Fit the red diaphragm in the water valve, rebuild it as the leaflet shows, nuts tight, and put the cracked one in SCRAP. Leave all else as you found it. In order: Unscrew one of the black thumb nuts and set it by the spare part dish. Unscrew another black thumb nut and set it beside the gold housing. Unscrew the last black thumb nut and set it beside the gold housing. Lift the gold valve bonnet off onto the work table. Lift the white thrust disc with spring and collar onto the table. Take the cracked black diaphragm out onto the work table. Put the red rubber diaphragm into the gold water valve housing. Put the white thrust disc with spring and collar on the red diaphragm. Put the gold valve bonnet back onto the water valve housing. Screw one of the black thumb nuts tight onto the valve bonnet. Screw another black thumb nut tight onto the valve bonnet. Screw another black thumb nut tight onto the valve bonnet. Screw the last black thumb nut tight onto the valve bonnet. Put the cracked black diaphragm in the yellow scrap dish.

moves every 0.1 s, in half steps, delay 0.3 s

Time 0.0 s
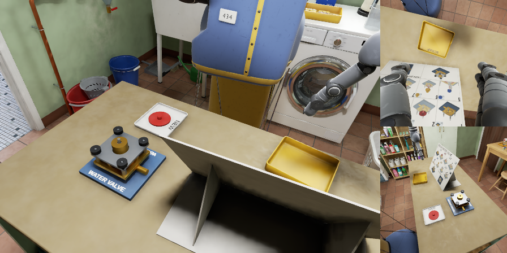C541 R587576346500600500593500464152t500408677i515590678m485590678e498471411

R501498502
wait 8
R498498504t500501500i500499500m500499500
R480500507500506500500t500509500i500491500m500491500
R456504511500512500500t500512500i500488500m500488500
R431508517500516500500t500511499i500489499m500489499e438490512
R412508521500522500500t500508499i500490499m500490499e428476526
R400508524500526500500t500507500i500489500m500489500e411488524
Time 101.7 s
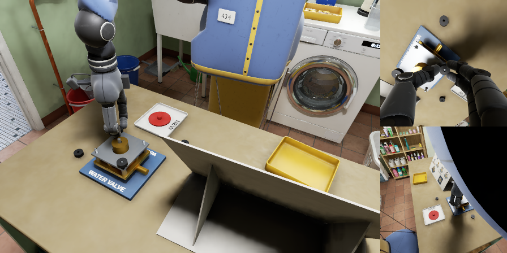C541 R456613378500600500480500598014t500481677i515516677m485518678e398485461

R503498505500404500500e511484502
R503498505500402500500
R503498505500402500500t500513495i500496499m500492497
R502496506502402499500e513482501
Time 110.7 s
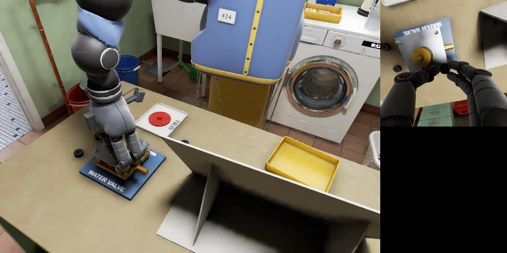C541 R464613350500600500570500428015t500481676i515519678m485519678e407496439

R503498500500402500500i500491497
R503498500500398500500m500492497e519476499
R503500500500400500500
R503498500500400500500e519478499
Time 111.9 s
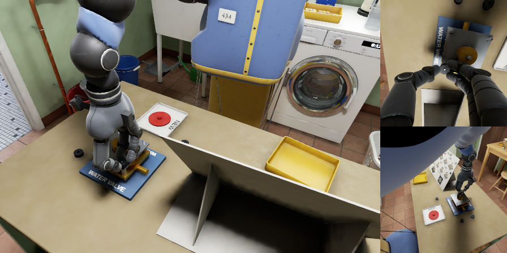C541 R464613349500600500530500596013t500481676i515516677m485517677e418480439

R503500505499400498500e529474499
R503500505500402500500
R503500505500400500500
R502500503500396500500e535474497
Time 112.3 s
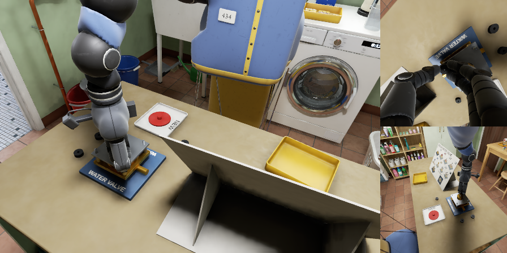C541 R464613349501600500456500590013t500481676i515517677m485517677e425473440

R503500505500396500500
R502500506500400500500
R501500504500402500500e519490496
R501500504500404500500e505500497
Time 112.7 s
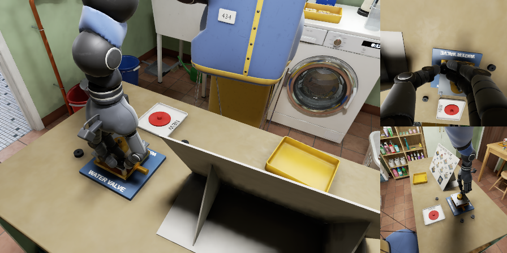C541 R465613350500600500406500535013t500481676i515516677m485517677e432466440

R501500504500406500500e498504497
R501500504500430500500
R501500504500466500500e497506495
hold
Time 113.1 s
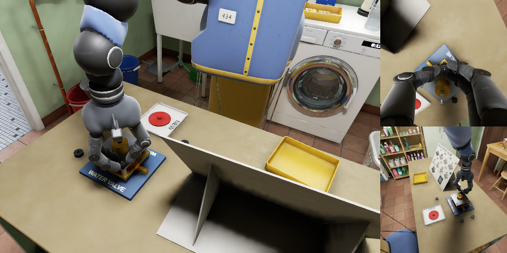C541 R465613350500600500407500464013t500481676i515517677m485517677e437463440

hold
Ri500495498m500495498
R502498503t500505498i500497499m500497499e491512494
R502496503t500499500i500500501m500501500e485516496
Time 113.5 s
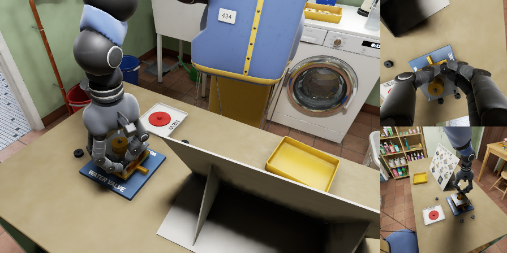C541 R465613350500600500418500442013t500481676i515517677m485517677e437462440

R502492503t500498500i500501500m500501500e482516498
R502488503500508500500t500497500i500502500m500503500e472522498
R506488501500542500500t500497500i500503499m500503500e429562494
R506490498501578502500e399602488
R500494497501596502500t500498500i500503500m500503500e420592488
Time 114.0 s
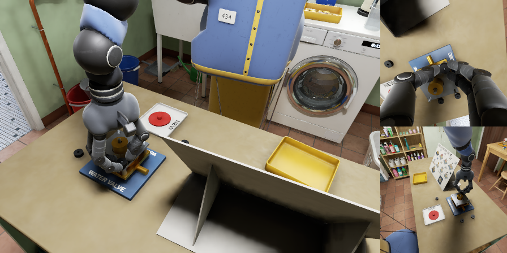C541 R465612350500600500418500443016t500480676i515518678m485518678e434464441

R502496499501602502500
R507494500501602502500t500498501i500502501
R506494498500602500500e480532492
R502498499500600500500m500501500
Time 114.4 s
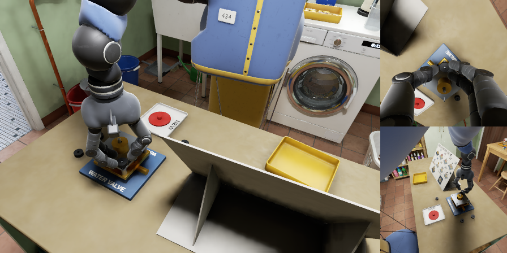C541 R465610350500600500401500487022t500477676i515521677m485521678e418479441

R500500500501600502500
R500500500501598502500
R500498500500592500500e484528494
R500496500498588501500e492514499
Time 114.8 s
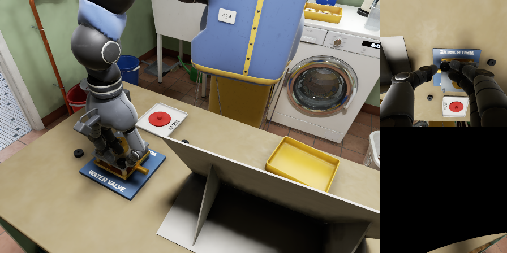C541 R465610350501600500419500559026t500475677i515523678m485523678e413485440

R503496500498588501500e496510498
R503498500500590500500
R500498500500594500500
R498498501501598502500e487528495
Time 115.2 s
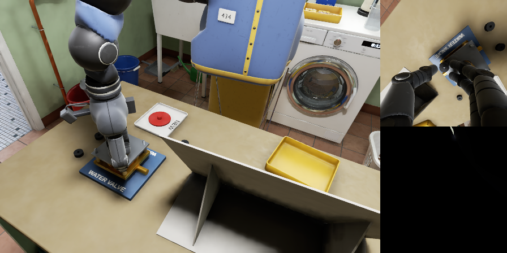C541 R464610349501600500477500597026t500475677i515523678m485523678e410490439

R500498503501598502500
R502496503500596500500e488524496
R501498504500596500500
R501498504500598500500
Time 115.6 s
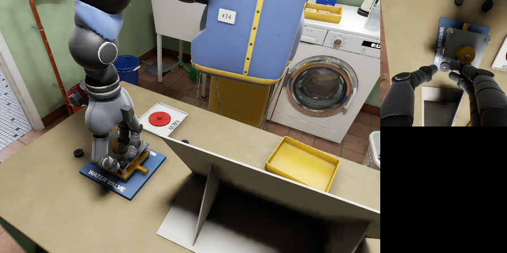C541 R464610349500600500546500589026t500475677i515523678m485523678e408495439

R501498502501598502500e491526494
R501496502501598502500
R505498504500596500500e492522496
R503498505500594500500
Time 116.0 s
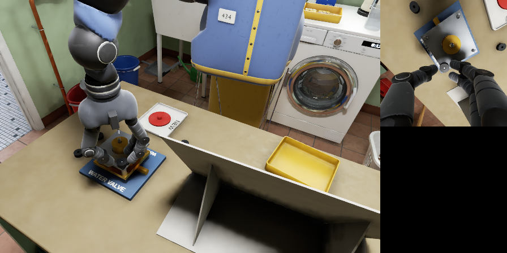C541 R464610350500600499593500536026t500475677i515523678m485523678e404500439

R502496503500592500500
R502498503500588500500e496510498
R504500502500588500500e507484500
R507496503501592502500
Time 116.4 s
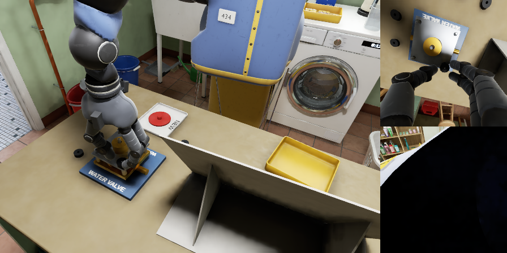C541 R464610350500600500594500465026t500475677i515523678m485523678e403504438

R505498504501596502500e498512497
R504504502500596500500
R504506502500596500500
R504506502500568500500e494520495
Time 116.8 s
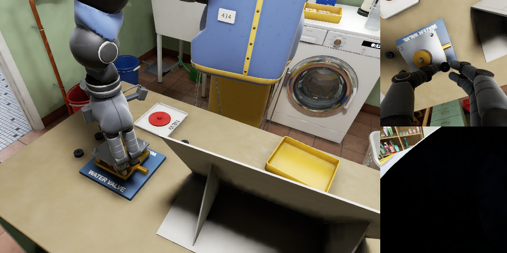C541 R464610351500600500550500414026t500475677i515523678m485523678e403504438

R504502502498528501500
hold
R501496502500500500500
hold
